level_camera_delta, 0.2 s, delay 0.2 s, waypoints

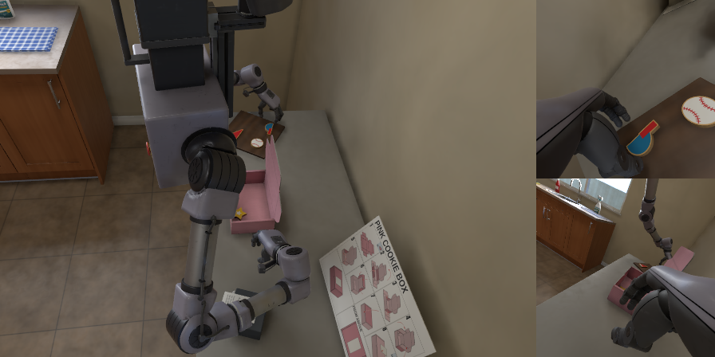R 58 1076 610, -26 96 14, -26 -21 94, 36, tips 15 21 124, 23 73 125, 5 73 125, -11 40 66, -27 38 59. L 101 1174 1365, -1 100 0, -93 -1 37, 57, tips 15 -11 125, 24 -83 125, 5 -83 125, -11 -40 66, -27 -38 59. Base. Camera 1252, 6 76 65, 100 -8 0

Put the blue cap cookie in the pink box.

R501500499500501499501t500500500i500499500m500500500r500500500l500500500 L501552499500500500501t500500500i500500500m500500500r500500500l500500500 B499500500
